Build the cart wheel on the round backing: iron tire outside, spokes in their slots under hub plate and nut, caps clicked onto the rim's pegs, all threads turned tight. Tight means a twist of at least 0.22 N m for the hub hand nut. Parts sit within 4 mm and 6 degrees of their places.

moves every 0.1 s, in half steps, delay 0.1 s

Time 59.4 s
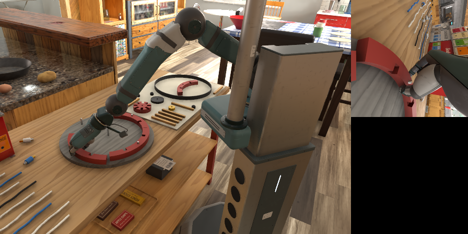C529 R421643434458584535437501423012t515528624i515565625m507545563e517531456

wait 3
Rt500510498i501491498
Rt499500500i500499500
Rt500498500i500502500
Rt500496500i500504500
R500500500t500491500i500509500m500499503
Ri500509500m500499506
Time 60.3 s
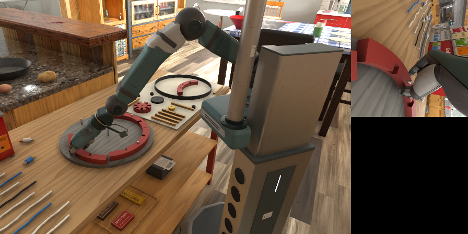C529 R422643434458584535437501423016t515525625i515568626m507545563e517531456

Rt500495500i500505500m500500507
Rm500500506
Rm500500506
hold
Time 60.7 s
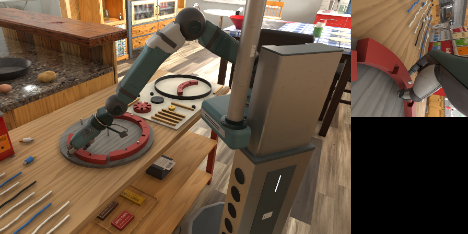C529 R421643434458584535437501423026t515518625i515576626m507544570e517532456

hold
hold
R500482500
R504466497496502498500t500507500i500493500
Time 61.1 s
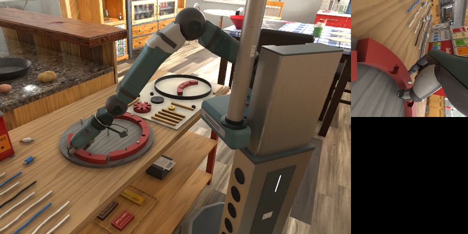C529 R422643434459584535437501423026t515518625i515575626m507544574e517532456

R518460487487512491500t500513500i500487500
R534464475475524484500i501487500
R546478466465536477500t501503499i501495499
R553492461460542474500t501509498i501491498m500500498
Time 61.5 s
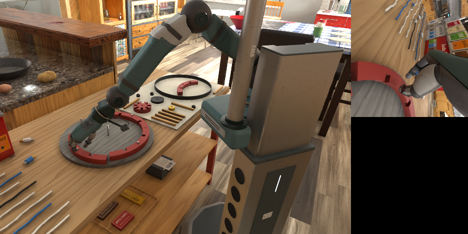C529 R427636430469591528428497431009t515529625i515563626m507544574e521526456

R555498457461544472500t500501499i500496499m499500500
R554500459462544473500t501508498i501491498m500500499
R547508464469538477500t501511497i502488496m500500497
R536516472476530482500t500499500i500501500m500500501
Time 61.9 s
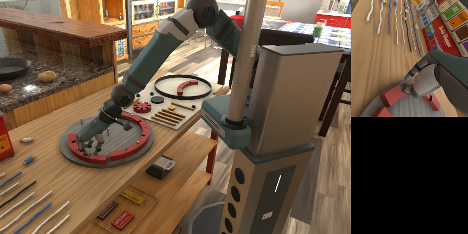C529 R439636421494600506409497458000t516535623i516556624m506544573e525521454

R522524485488518489500t500502500i500499500m500500499
R509526496496506495500t499494502i498509503m500500502
R503518506t499496502i499507502m500500502
R505506516502500501500m500500502
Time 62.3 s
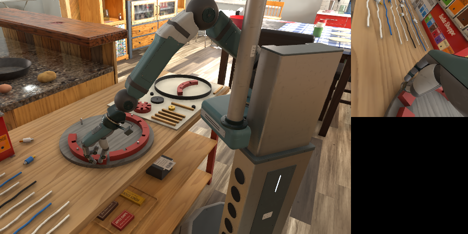C529 R443641418501600499405500468000t515535623i516557624m506544573e525522452

R506500522502502501500t500498501
R509500521
R508500515500502500500
R503498511t499499500
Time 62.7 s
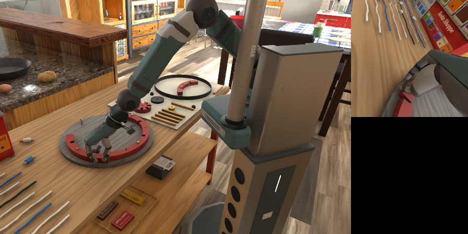C529 R444641422500600499405500469005t516533624i516561625m506544574e525522453

R503498506
R503500504
hold
hold
hold
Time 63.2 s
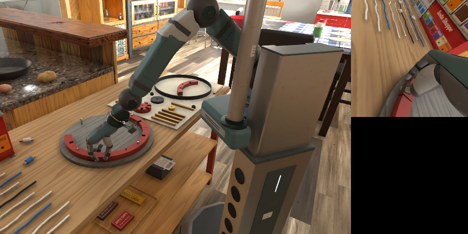C529 R445641423500600499405500470005t515532624i516561625m506544574e525521454

hold
hold
R498500499
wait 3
R501500503
R502500505
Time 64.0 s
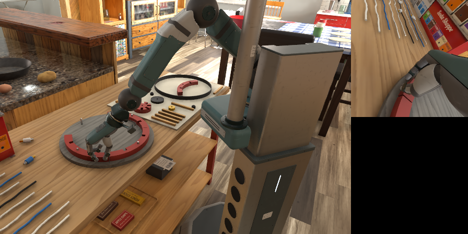C529 R445641423500600499405500470005t515532624i516561625m506544574e525521454

hold
R501498503500500500500
hold
hold
hold
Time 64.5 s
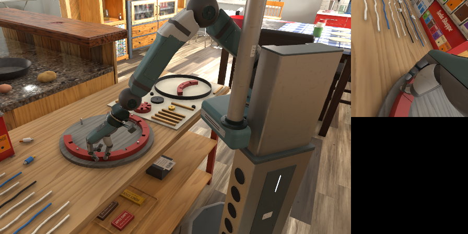C529 R445641424500600500405500470005t515532624i516561625m506544574e525521454

R502492496
R501484494
R502470496
R501458503t500494500i499507500
R509446521502502501500t500485500i499515500
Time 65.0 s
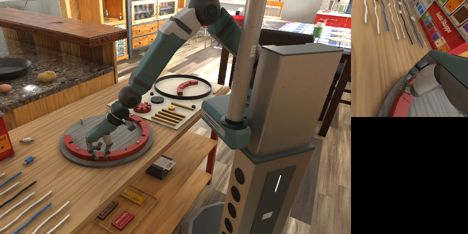C529 R445638423500600499405500470005t515532624i516561625m506544574e527519454

R519446544
R533464577505506503500i500509500
R543486605507508504500
R547498619507510504500
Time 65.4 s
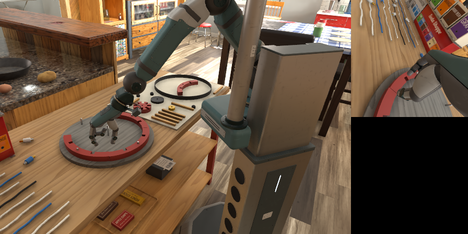C529 R449628432499600501404499472026t515518624i515575625m506544574e534511460

R548500621509512505500
R550502622510512503500
R551502625510514503500
R549500624510516503500
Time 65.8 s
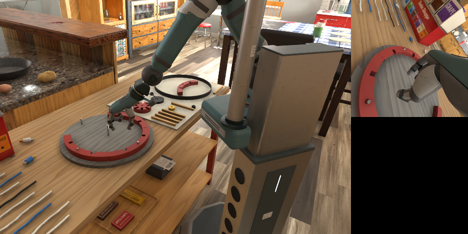C529 R459628457496600507402497479028t515517624i515576625m506544574e541505469

R549500624511516501500
R548500626511518501500
R548502626511520501500
R550500627511520501500
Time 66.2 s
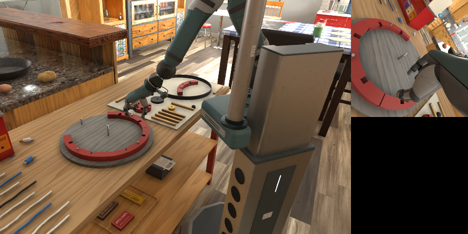C529 R469628482495599514401496491028t515517624i515576625m506544574e547502477

R550500627510520499500
R549500629510522499500
R550502630512522499500
R550502630512522499500
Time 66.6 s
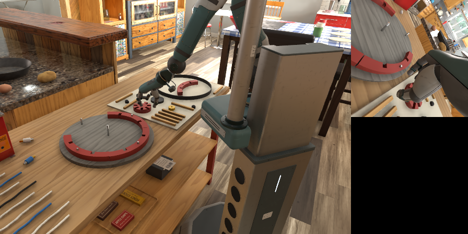C529 R479627507497598521400496505028t515517624i515576625m506544574e552500485

R550500627511522497500
R551500628511522497500
R550500630511522497500
R551502628511520497500
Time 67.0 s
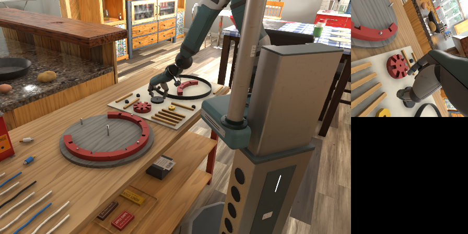C529 R489628532502596528402496520028t515517624i515576625m506544574e554500493

R551500628512520495500
R551500628510518494500
R551500628510518494500
R551502628510516494500
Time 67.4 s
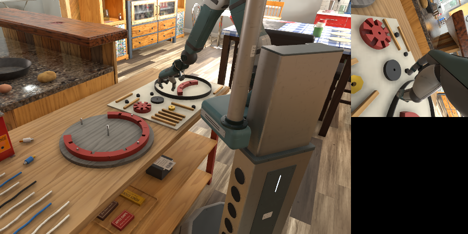C529 R499628558509594533406497534028t515517624i515576625m506544574e556502502

R551500628510516494500
R551500628510514494500
R552502626510512494500
R551502625508512493500
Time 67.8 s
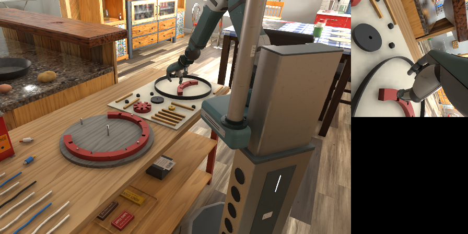C529 R510628583517591538410498544028t515517624i515576625m506544574e558506513

R548506617508510493500
R538524586507506495500
R523542551504504497500
R510546524
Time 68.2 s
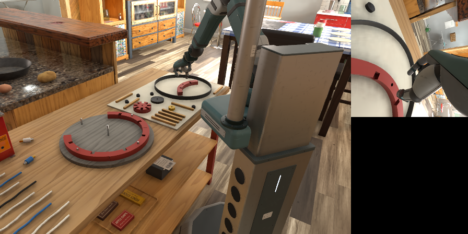C529 R519630605523588541413500550028t515517624i515576625m506544574e560513524

R504538509
R502520501
hold
hold
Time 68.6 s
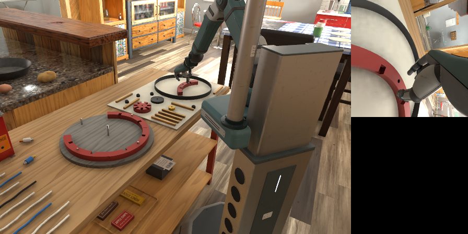C529 R520637609524588541414500551028t515517624i515576625m506544574e558518529

R500512500
R500524500
R498528499
R499524497
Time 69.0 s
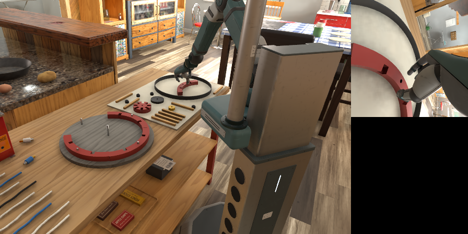C529 R520640608524588541414500551028t515517624i515576625m506544574e557520530

R501520498
R500516500
hold
R500502500
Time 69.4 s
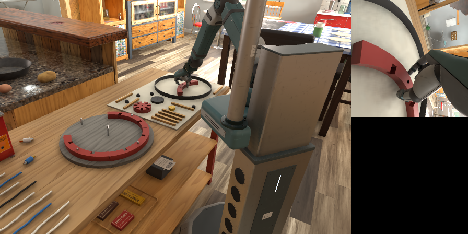C529 R520644608524588541414500551028t515517624i515576625m506544574e556522532

Rt500506500i500495500
hold
Ri500495500
Rt500504500i500495500
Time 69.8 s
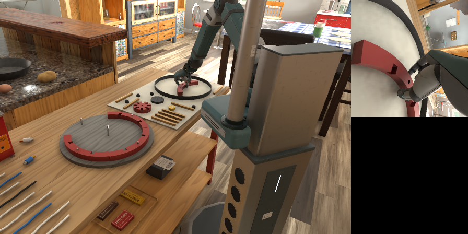C529 R520645608524588541414500551022t515521624i515573625m506544574e556523532

Rt500504500i500495500
Rt500504500i500495500
Rt500504500i500495500
Rt500504500i500497500
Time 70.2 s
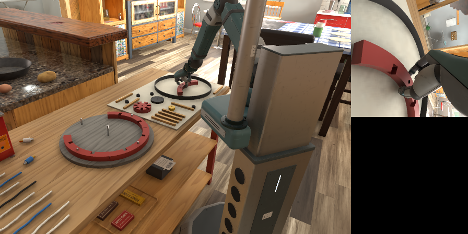C529 R520645608524588541414500551015t515526624i515568625m506544574e556523532

Rt500501500
Rt500505498i501493498m500500499
Rt501510497i502489497m500500497
Rt501512497i502488497
Rm500500497
Ri501489497m500500497
Rm500500497
Rm500500497
hold
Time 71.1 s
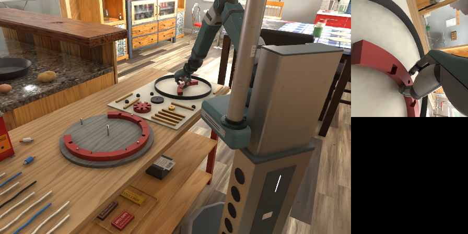C529 R520645608524588541414500551012t515527624i515565625m507544569e556523532

R500500500499502502500m500500497
R503498504492512507500
R505498507484522512500m500500497
R506498510480528516500
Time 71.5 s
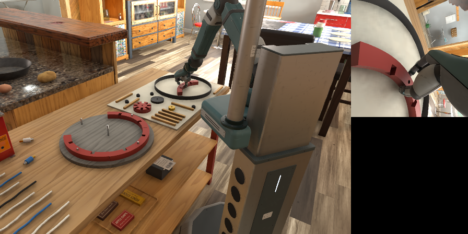C529 R520644608523590536417499555012t515527624i515565625m507544566e556523532

R506498510480530516500m500501498
R507498508482530517500
R507498508483530518500
R507498508483530518500
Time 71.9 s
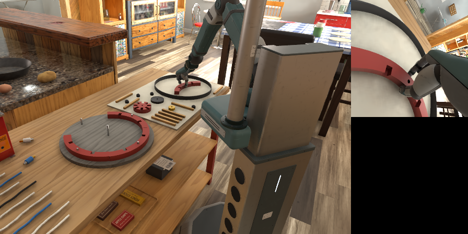C529 R521644610517597518431499572013t515527624i515565625m507545564e558523533

R508498507486532517500
R508498507488532518500
R509498505488532518500
R511500506490532519500
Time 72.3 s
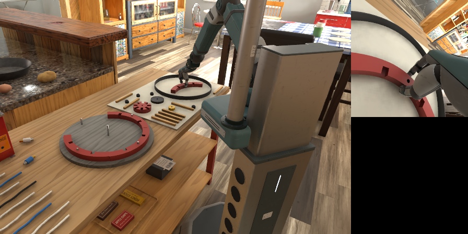C529 R522644611507600505449499586013t515527624i515565625m507545563e559523534

R511500506491532520500
R510500503493532521500
R510500503493532521500
R511500501495532522500
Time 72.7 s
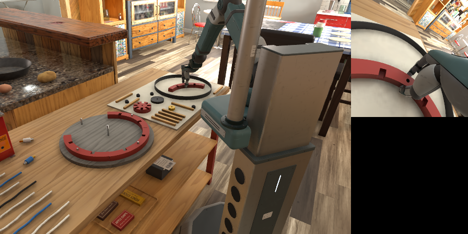C529 R524644611492600499471499596013t515527624i515565625m507545563e561523535

R512500502495532522500
R512500499497530523500
R512500499498530524500
R510502499500530525500
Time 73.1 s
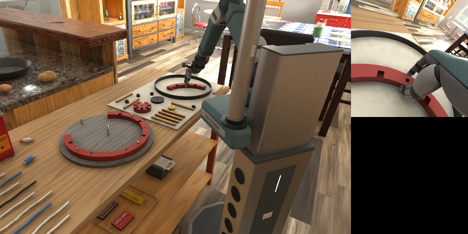C529 R525644611475597500494499600013t515527624i515565625m507545563e562523535

R510502499500528525500
R511502497502528526500
R511502497502526526500
R508502498500518516500
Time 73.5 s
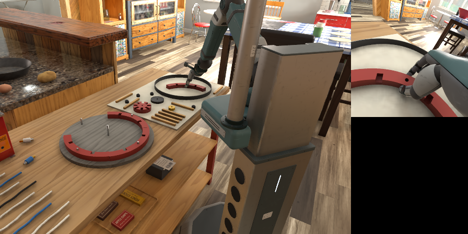C529 R527644611458590507515499599013t515527624i515565625m507545563e563523536

hold
hold
Rt503511497m500500499
R500496500t503514496i502487496
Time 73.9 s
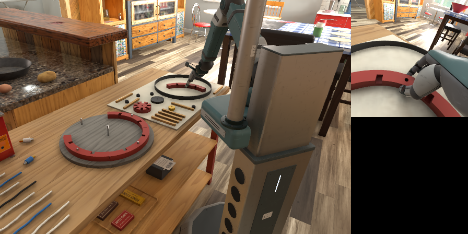C529 R527645611454588509521500598013t515527624i515565625m507545563e564523536

R500480500t503517495i502484495
R500460500t502518495i502483495
R497434496
R490420490500496500500t502518495
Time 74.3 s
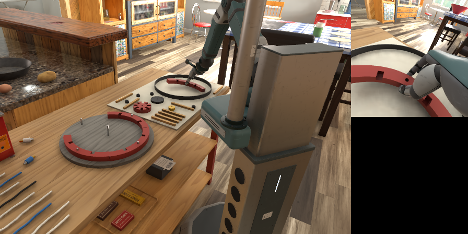C529 R527639611454588509520500598012t516528624i515565625m507545563e564521534

R465434468501490498500
R441460441499484497500i503482494
R424482427499480497500
R419494422499478497500
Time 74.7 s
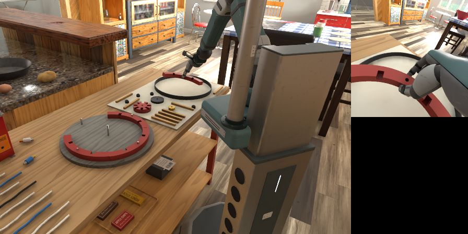C529 R519627603455589506512500599012t516528624i515565625m507545562e565512524

R418500420499476497500
R418500420501476498500
R417498419501476498500
R417498419499476497500
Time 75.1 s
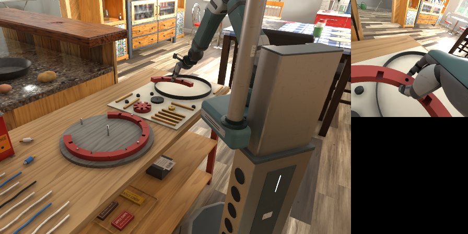C529 R503627586456590498495499600012t516528624i515565625m507545562e559509518

R417498419499474497500
R417500419501474498500
R417500419500474500500
R417500419498476499500
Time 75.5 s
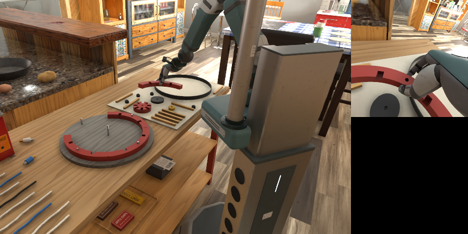C529 R486627569459590490476499597012t516528624i515565625m507545562e553508512

R417498419499476497500
R418498417501474498500
R418498417501474498500
R418498417500476500500
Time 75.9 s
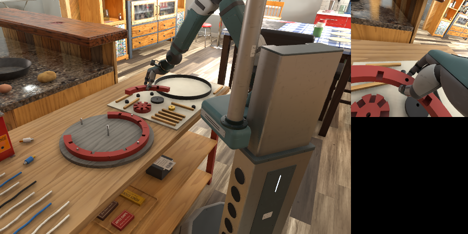C529 R469627552463591483459500591012t516528624i515565625m507545562e546509506

R418500417500476500500
R418500417501476498500t500518495
R419498418501476498500
R419498418501478498500
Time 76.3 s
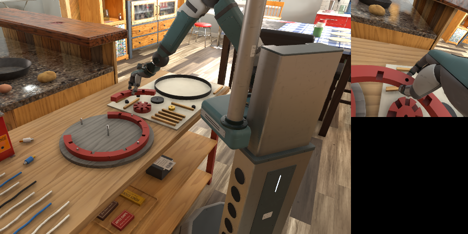C529 R453627536467592478443500582012t515528624i515565625m507545562e539511500

R419498418500478500500
R420500416501478498500
R420500416501478498500
R419498418500480500500
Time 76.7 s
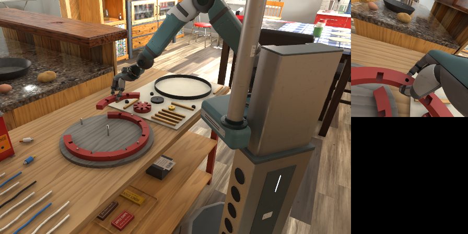C529 R436627519473593474431500572012t514528624i515565625m507545562e531515495

R419498418500482500500
R421498419500482500500
R422498417503482499500
R425500421503482499500
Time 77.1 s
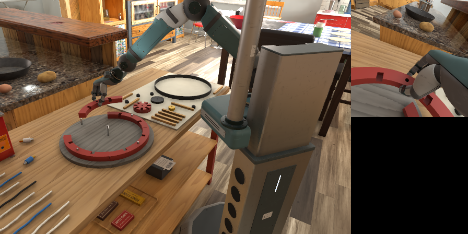C529 R419627502478593471421500562012t514528624i515565625m507545562e523522489

R436512434502486501500
R452524449500490500500
R474530472
R493528492
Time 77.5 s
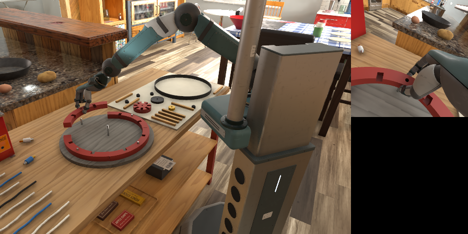C529 R407631489482594470416501554012t514528624i515565625m507545562e515531483

R501520498
R503510499
hold
hold
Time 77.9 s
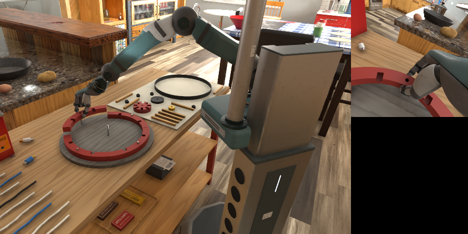C529 R407634488481593470416501554012t514528624i515565625m507545562e513534483

hold
R500500500t503518494
R500502500502500501500
R500506500
R500510500
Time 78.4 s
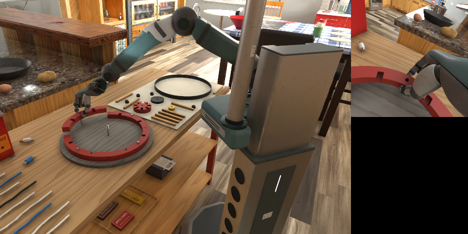C529 R407635489481593470416500554012t515528624i515565625m507545562e513534483

R500512500500500500500
R500512500
R500510500503498499500
R500506500503496499500
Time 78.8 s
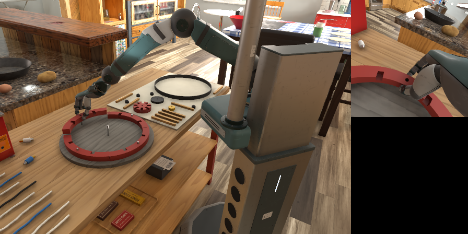C529 R407638489481593470415500553012t516528624i515565625m507545562e512535483

R500506500499502502500
R502506501494506503500
R502508501497504501500
R500510500503496499500
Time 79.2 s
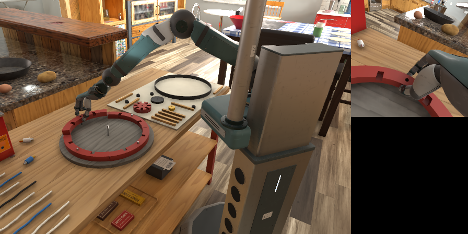C529 R407639489480593469416500555012t516528624i515565625m507545562e512536483

R500512500
R501512498
R500512500498502499500
R500510500
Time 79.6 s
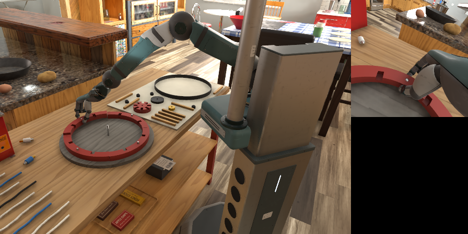C529 R407642488481593470415499553012t516528624i515565625m507545562e511538483

hold
hold
hold
Rt500509498i501491498
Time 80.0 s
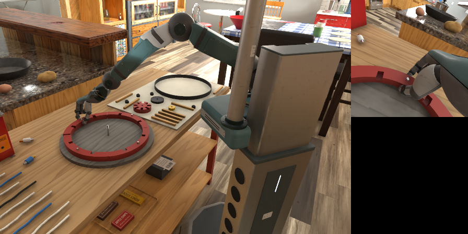C529 R407643488481593470416500554012t516528624i515565625m507545562e511539483

Rt500499500i500499500
Rt500498500i500502500
Rt500496500i500504500
Rt500492500i500509500m500500502
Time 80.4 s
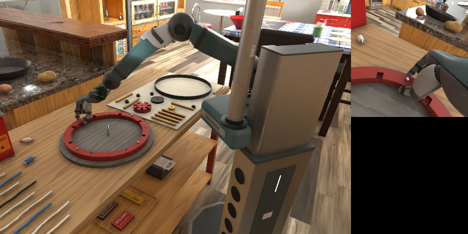C529 R407643489481593470416500554016t515525624i515567625m507545562e511539483

Rt500492500i500509500m500499507
Rt500495500i500506500m500499508
Ri500502500m500499507
Rm500500505
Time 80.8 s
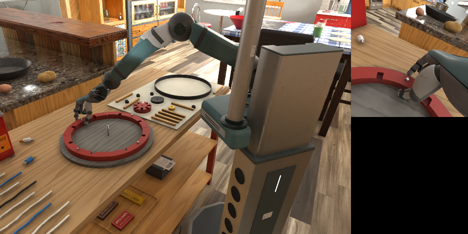C529 R407643488481593470416500554027t515518624i515576625m507544569e511539484

hold
Rm499500502
hold
Rm500500501
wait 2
R502482501
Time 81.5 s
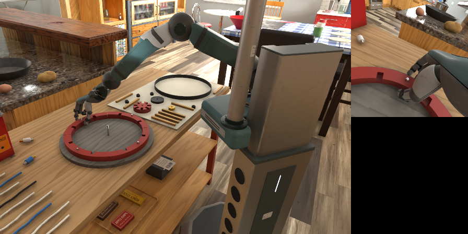C529 R407643488481593470416500554027t515518624i515576626m506543574e511539483

R506466501503498499500t500506500i500493500
R527462508514486496500t500512500i500487500
R553472515525474491500i501487500
R573484521534462487500t500509500i500493500
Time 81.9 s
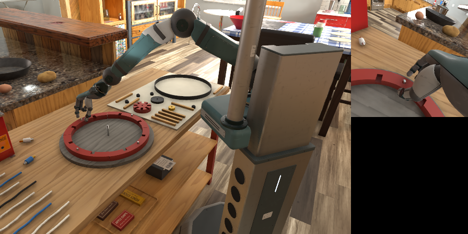C529 R409638489483595473413499550019t515523624i515570626m507544574e513534483

R581494523536458483500t500503500i500496500
R568506521530464487500t500503500
R550516516522472489500t500501500i501495499
R527514508513484493500t500507498i501492497m500500498
